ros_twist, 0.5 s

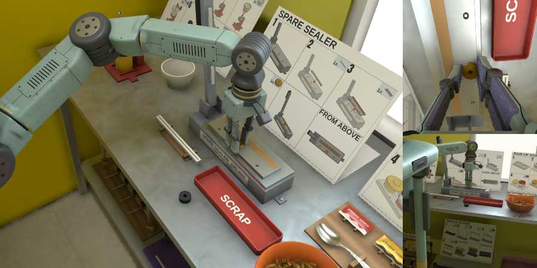R 769 -185 874, 0 0 -100, -100 4 0, 23. Camera 275 -727 1574, 42 59 -69, 84 -54 5

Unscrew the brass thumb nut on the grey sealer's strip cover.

twist: {linear: {x: 0.000, y: 0.000, z: 0.000}, angular: {x: -0.01, y: 0.01, z: 2.08}}
gripper: {position: 0.013}
